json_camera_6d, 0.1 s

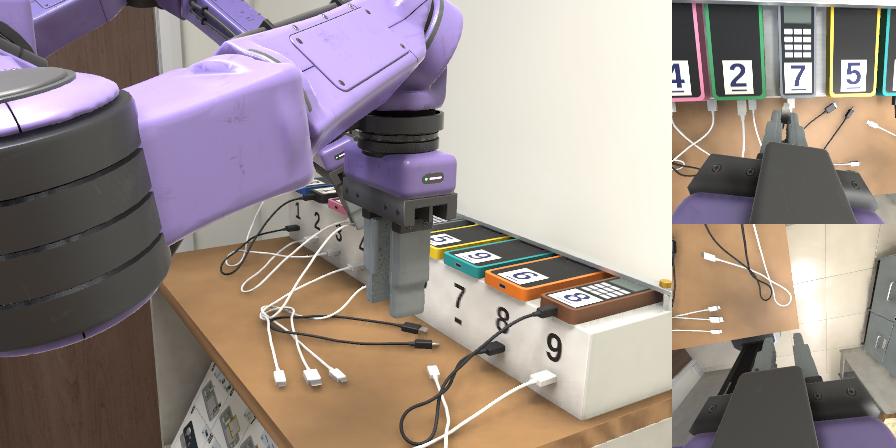R 49 58 575, 0 96 28, 46 24 -85, 27. L 35 -10 976, 39 85 36, 28 26 -92, 11. Base. Camera 387, 0 -96 -27
{"right": {"position": [0.049, 0.058, 0.575], "rotation": [0.886, -0.129, 0.446, 0.465, 0.244, -0.851], "gripper": 0.027}, "left": {"position": [0.035, -0.010, 0.976], "rotation": [0.877, -0.461, 0.137, 0.280, 0.258, -0.925], "gripper": 0.011}, "base": [0.000, 0.000, 0.000]}

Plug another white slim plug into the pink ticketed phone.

{"right": {"position": [0.049, 0.058, 0.575], "rotation": [0.886, -0.130, 0.446, 0.464, 0.243, -0.852], "gripper": 0.027}, "left": {"position": [0.003, -0.037, 1.018], "rotation": [0.855, -0.474, 0.211, 0.362, 0.253, -0.897], "gripper": 0.000}, "base": [0.000, 0.000, 0.000]}
